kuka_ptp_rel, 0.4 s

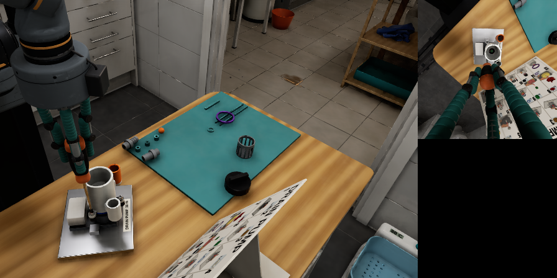R joints 6 -11 -2 129 -15 62 -19, 446 13 235, 0 3 -100, -11 99 3, 31. Torso joints 777. Base. Camera 880 -180 672, -47 60 -65, 74 67 8

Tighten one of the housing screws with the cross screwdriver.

PTP_REL {A1 -8.17, A2 13.58, A3 -1.29, A4 1.43, A5 0.12, A6 -1.03, A7 44.89}
GRIP(18.3)
